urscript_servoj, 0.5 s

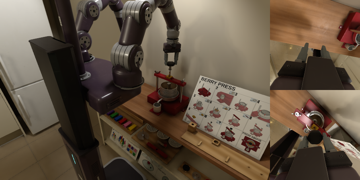R joints -12 30 25 80 0 45 -39, 499 -97 1121, 0 0 -100, 77 -64 0, 52. L joints 3 33 23 106 0 17 0, 418 209 1033, 1 0 -100, 6 -100 0, 45. Torso joints 888. Base. Camera -337 -653 1539, 58 62 -53, 71 -70 -4
servoj([-0.2044, 0.5218, 0.4361, 1.3927, 0.0042, 0.7874, -0.6777]) # right
rq_move(115) # right
servoj([0.0551, 0.5759, 0.3976, 1.8575, -0.0063, 0.2970, 0.0078]) # left
rq_move(133) # left
set_torso([0.888])
set_base([0.000, 0.000, 0.0000])

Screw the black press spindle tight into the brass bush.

servoj([-0.2043, 0.5390, 0.4481, 1.3907, 0.0036, 0.7595, -0.6773]) # right
rq_move(138) # right
set_base([0.000, 0.000, -0.0003])
